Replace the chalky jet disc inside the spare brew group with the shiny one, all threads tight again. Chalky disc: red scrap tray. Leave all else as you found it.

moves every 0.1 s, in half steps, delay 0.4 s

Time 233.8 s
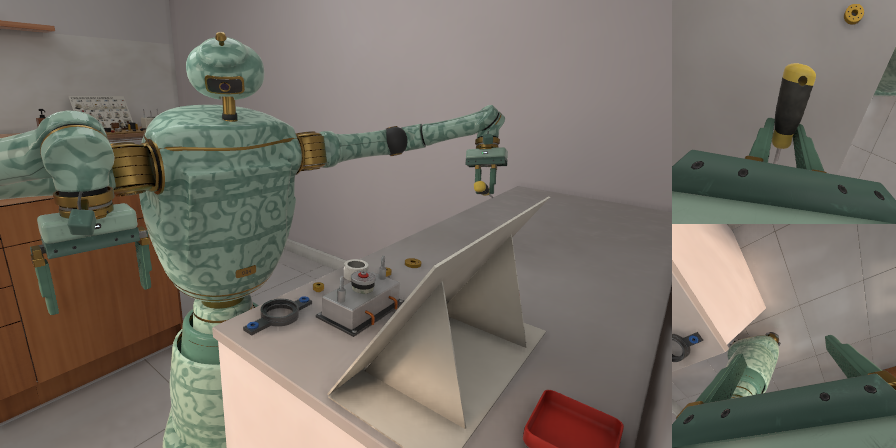C518 R417572384500600499424500435110e349534401 L613571546496594466416515552027e548538585

hold
hold
hold
hold
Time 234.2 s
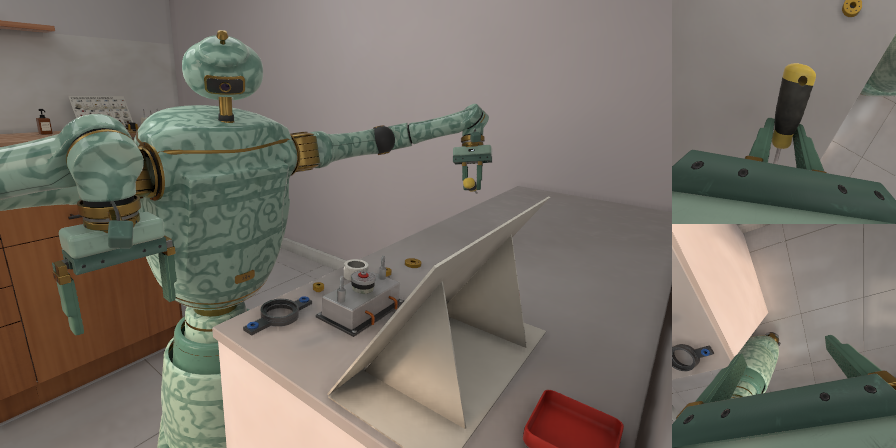C518 R429572375500600499431500428110e359534385 L607571556500594466411515543027e540538589

hold
hold
hold
R514502484488502499460 L484494484498500500500
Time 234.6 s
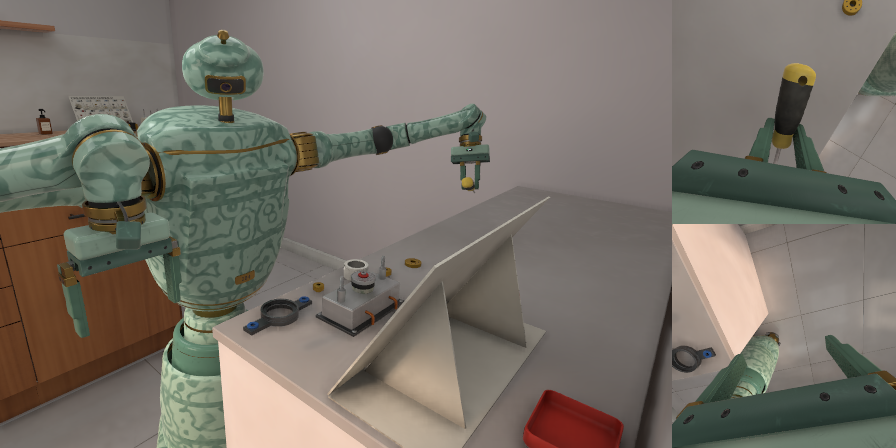C518 R431572374500600499431499427110e361534383 L607571557500594466411515542027e539538589

R533504468472504499500 L468490465494502501500
R553502454457504496500 L452484445490502499500
R573496444447504492500 L440480430486502499500
R598486439436500483500 L429478421484502500500
R621476443431494471500 L429478419484504502500
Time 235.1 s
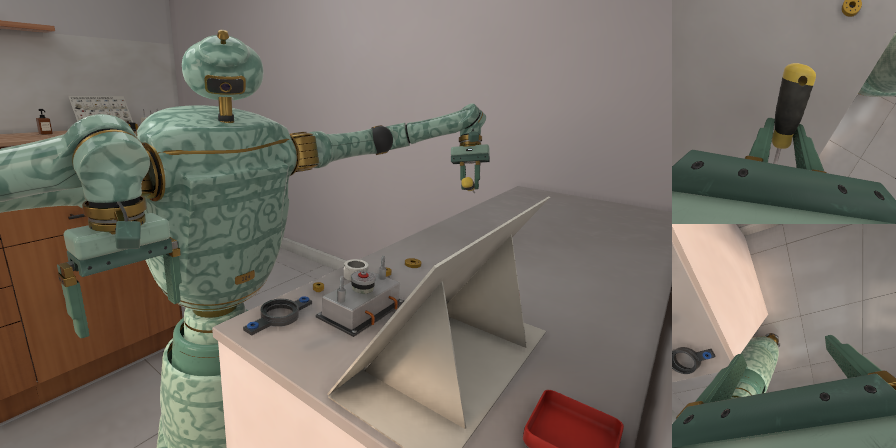C518 R432572373500600496431497428108e361534383 L606570556500594465411516542027e538538590

R634464460434486461500 L429478419484504502500
R641456481441478452500 L429478419484502502500
R644450507446466447500 L427478419484502500500
R642444527452458445500e536530494 L427476419484504500500
